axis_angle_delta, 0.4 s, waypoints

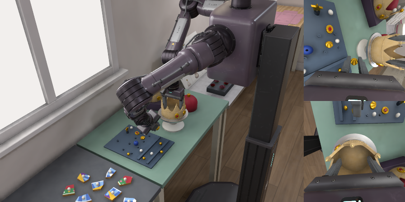R 351 7 118, 0 -1 -100, 100 7 0, 80. L 365 152 85, 7 -66 -75, -29 -73 62, 22. Base. Camera -296 1084 966, 49 -68 -54, -83 -56 -5

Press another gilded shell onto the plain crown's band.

right position: 0.1 0.0 0.1; rotation: 0.00 0.01 1.00 18.3; gripper: 7.0
left position: -1.4 -1.2 1.3; rotation: -0.19 0.59 0.79 38.7; gripper: 2.0
base: -0.1 0.0 0.0
